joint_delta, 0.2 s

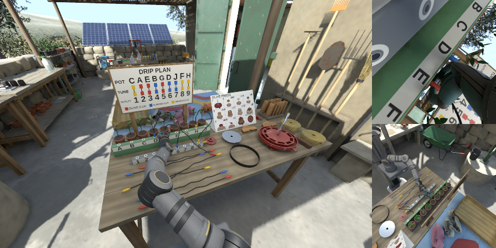R joints -40 71 -55 76 13 -26 -42, 752 13 943, 73 -66 -17, 67 74 0, 4, tips 11 27 90, 15 49 92, 5 37 53. Torso joints 522. Base. Head -20 34. Camera 23 129 1513, 78 -28 -57, -34 -94 0

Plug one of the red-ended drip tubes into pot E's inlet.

R477492493528508494495503t501499500i500502499m500500500 B500500500
